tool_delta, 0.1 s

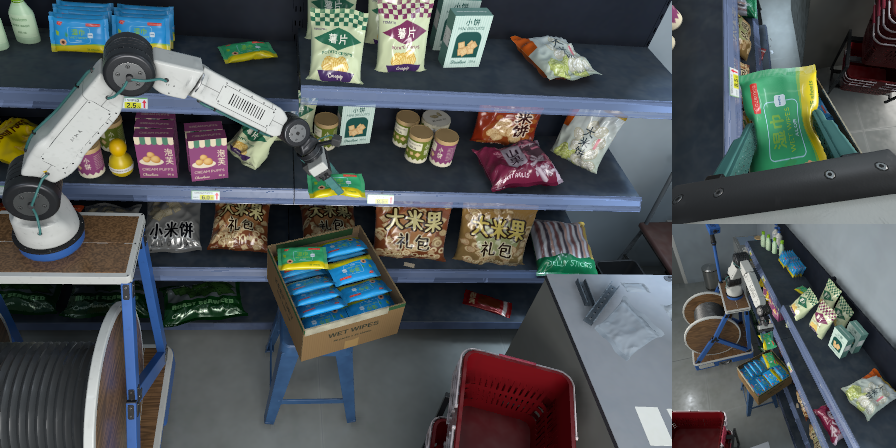R 106 1100 1287, 61 79 2, 13 -7 -99, 66. Camera 1656, 7 70 71, 100 -9 0

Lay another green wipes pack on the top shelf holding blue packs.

R519503452499501498499
